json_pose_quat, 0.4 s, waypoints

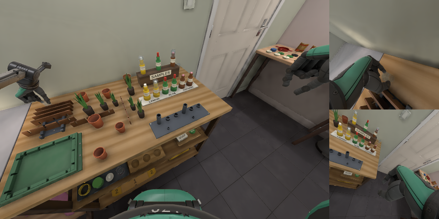R 391 -370 272, 0 0 -100, 98 18 0, 10, tips 15 29 125, 15 65 125, 6 43 74, -10 40 66, -21 39 59. L 563 660 41, 0 0 -100, -12 -99 0, 14, tips 15 -26 124, 16 -68 126, 6 -43 73, -10 -40 65, -21 -39 59. Base. Head 0 42. Camera 133 0 463, 66 0 -75, 0 -100 0
{"right": {"position": [0.391, -0.370, 0.272], "rotation": [0.001, -0.642, -0.767, 0.000], "gripper": 0.010, "thumb": [0.015, 0.029, 0.125], "index": [0.015, 0.065, 0.125], "middle": [0.006, 0.043, 0.074], "ring": [-0.010, 0.040, 0.066], "little": [-0.021, 0.039, 0.059]}, "left": {"position": [0.563, 0.660, 0.041], "rotation": [0.001, -0.998, 0.058, 0.002], "gripper": 0.014, "thumb": [0.015, -0.026, 0.124], "index": [0.016, -0.068, 0.126], "middle": [0.006, -0.043, 0.073], "ring": [-0.010, -0.040, 0.065], "little": [-0.021, -0.039, 0.059]}, "base": [0.000, 0.000, 0.000], "head": [0.000, 0.733]}

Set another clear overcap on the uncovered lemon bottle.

{"right": {"index": [0.015, 0.064, 0.125], "middle": [0.006, 0.044, 0.074], "little": [-0.022, 0.040, 0.059]}, "left": {"position": [0.564, 0.659, 0.043], "gripper": 0.000, "thumb": [0.016, -0.032, 0.123], "index": [0.016, -0.061, 0.124], "middle": [0.006, -0.043, 0.072], "ring": [-0.010, -0.040, 0.064], "little": [-0.021, -0.039, 0.057]}}
